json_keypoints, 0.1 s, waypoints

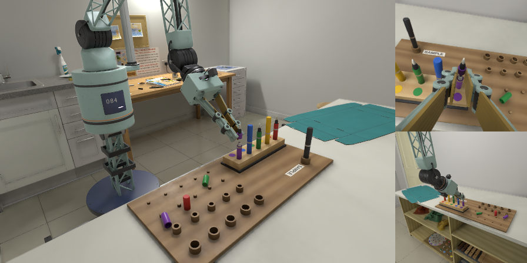R 923 93 129, 76 0 -65, 0 -100 0, 15. Base. Camera 1399 -447 440, -72 58 -39, 64 76 -5
{"arm": {"points": [831.8, 92.9, 206.9, 923.4, 110.3, 129.3, 923.4, 75.1, 129.4]}, "base": [0.0, 0.0, 0.000]}

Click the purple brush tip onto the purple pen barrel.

{"arm": {"points": [832.4, 92.7, 190.7, 924.0, 102.5, 113.2, 923.9, 82.5, 113.1]}, "base": [0.0, -0.1, 0.000]}
